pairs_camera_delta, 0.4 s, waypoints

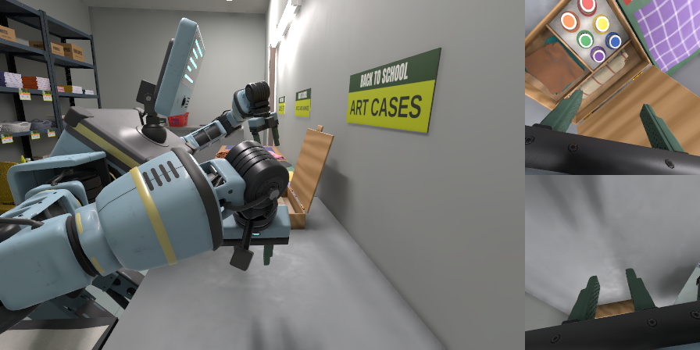R -17 154 507, -4 75 67, -100 1 -7, 39. L 23 -111 1064, 20 92 34, 72 -37 58, 83. Base. Camera 398, 2 -97 -23

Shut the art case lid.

R: position x=+0 y=+0 z=+0 | L: position x=+61 y=-60 z=-26 rotation rx=+6.5 ry=-22.3 rz=-13.0 | base forward=+0 left=+0 turn_left=+0.0
